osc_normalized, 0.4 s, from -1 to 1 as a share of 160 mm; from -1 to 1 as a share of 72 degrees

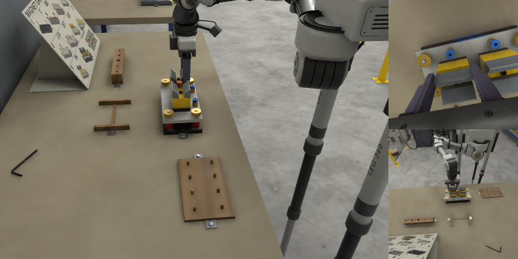R 530 -246 119, 0 0 -100, -1 100 0, 56. Base. Camera 611 727 608, -9 -81 -58, -99 10 2

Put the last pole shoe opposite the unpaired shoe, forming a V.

[0.000, 0.001, -0.055, 0.000, 0.000, 0.000, -0.28, 0.000, 0.000, 0.000]
